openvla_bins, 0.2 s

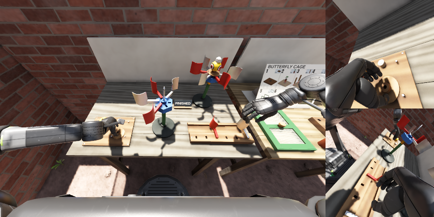R 433 58 524, 0 64 77, -100 -1 1, 34, tips 15 22 124, 21 71 125, 4 71 125, -12 72 121, -27 74 109. L -269 124 631, 9 62 78, 33 72 -61, 46, tips 15 -16 124, 21 -77 125, 4 -77 126, -12 -78 122, -28 -80 109. Base. Head 0 50. Camera 618, 0 -64 -77

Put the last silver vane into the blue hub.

154 149 146 128 128 128 92 128 128 128 128 128 128 128 128 128 128 128 128 128 128 128 128 128 128 128 128 128 122 128 128 128 128 128 128 128 128 128 128 128 128 128 128 128 128 128 128 128 128
